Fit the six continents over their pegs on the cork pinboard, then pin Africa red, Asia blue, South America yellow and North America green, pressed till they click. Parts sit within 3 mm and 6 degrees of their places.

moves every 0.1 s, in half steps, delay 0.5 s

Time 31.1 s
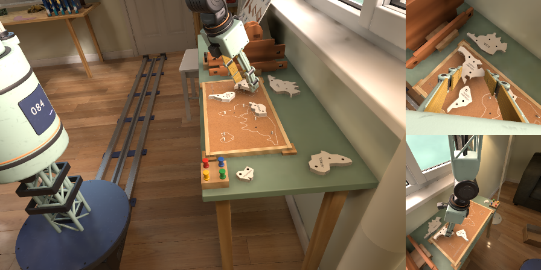C539 R528611461534591525558500419074e472419435

R500512500
R500512500
R500510500
R500506500500500500514
R500504500
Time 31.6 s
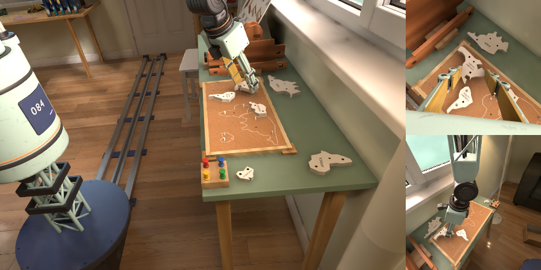C539 R528613461534591525558500419074e474422436

hold
hold
hold
hold
hold
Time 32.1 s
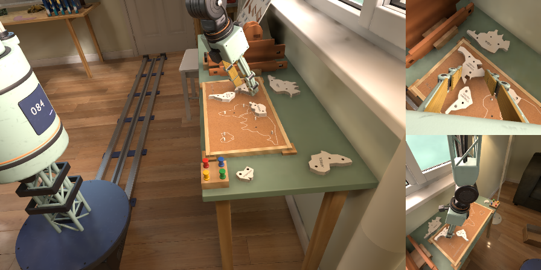C539 R528615461534590525558500419074e475423436

hold
R500490500
R503478501499498498500
R505462502495490496500
R513452502490480490532
R524454503481462486500
R537468505473446483500
R544486506465436482500
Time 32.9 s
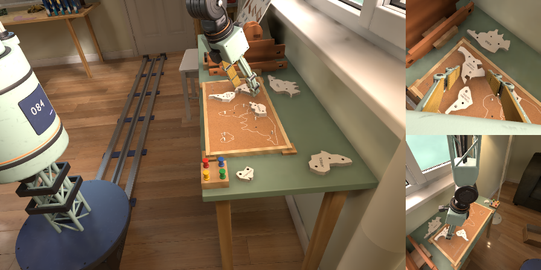C539 R528614461534590525558500419088e474422436

R547494506462432484500
R547498506462432484500
R547500506465434485500
R547498506465434485500
R547498506466434487500
